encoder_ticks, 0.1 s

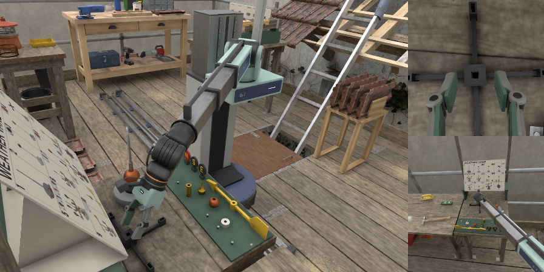R joints 54 85 195 195 -19 -57 36, 556 -810 814, 6 -54 -84, -99 -11 0, 48. Torso joints 591. Base. Camera 1090 -981 1424, -69 51 -51, 57 82 5
2666,3014,195,195,1837,1398,2455,48,591,0,0,2048

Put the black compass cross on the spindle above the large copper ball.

2665,2993,194,194,1798,1454,2485,48,591,0,0,2048
